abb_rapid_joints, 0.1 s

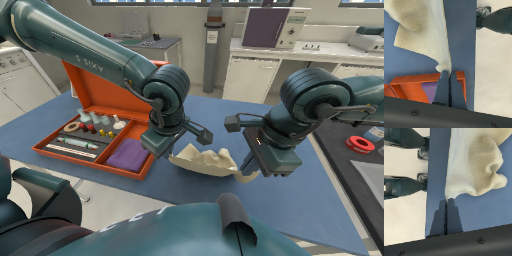R joints 106 37 -92 130 -74 80 163, 300 -72 158, -4 14 -99, 95 32 1, 2. L joints 128 34 -115 134 -71 78 160, 301 141 152, 6 18 -98, -94 35 0, 2. Torso joints 377. Base. Head 14 44. Camera 109 20 459, 70 17 -69, 24 -97 0
T_ROB_R: MoveAbsJ [105.6,37.4,-92.3,129.7,-73.6,79.6,162.5], vmax, fine, tool0;
T_ROB_R: g_MoveTo 2.0;
T_ROB_L: MoveAbsJ [128.1,33.6,-114.9,134.2,-71.3,78.2,159.8], vmax, fine, tool0;
T_ROB_L: g_MoveTo 1.8;
Set_torso [377.0];
Set_base [0.0,0.0,0.0];
Set_head [14.0,44.0];

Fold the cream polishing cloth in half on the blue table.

T_ROB_R: MoveAbsJ [105.1,37.4,-92.7,131.4,-74.5,78.8,164.0], vmax, fine, tool0;
T_ROB_R: g_MoveTo 4.1;
T_ROB_L: MoveAbsJ [127.7,33.3,-115.1,135.8,-72.0,77.4,161.6], vmax, fine, tool0;
T_ROB_L: g_MoveTo 0.0;
Set_base [-0.1,0.1,0.0];
